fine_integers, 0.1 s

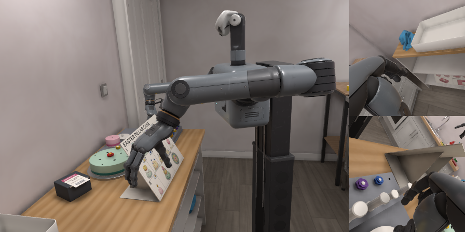R 442 -498 131, 18 9 -98, -16 99 6, 23, tips 17 19 123, 26 73 125, 6 44 75, -13 40 66. L 463 461 327, 0 0 -100, -91 -42 0, 96, tips 17 13 122, 29 -106 123, 6 -107 125, -18 -107 121. Base. Camera 442 1119 671, -9 -95 -29, -99 11 -8
44188,-49826,13149,-2212,29409,1157,2287,1692,1891,12310,2589,7301,12509,560,4356,7505,-1309,3995,6627,46288,46133,32693,-26468,16866,7,9600,1687,1265,12196,2906,-10596,12349,560,-10688,12460,-1799,-10703,12098,0,0,0

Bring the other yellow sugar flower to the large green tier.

39560,-53477,13301,-1958,29473,1239,2346,1697,1911,12314,2573,7311,12477,560,4358,7517,-1324,4003,6600,46292,46165,32674,-26465,16858,10,9600,1686,1264,12196,2906,-10596,12349,560,-10688,12460,-1799,-10703,12098,2,-1,1
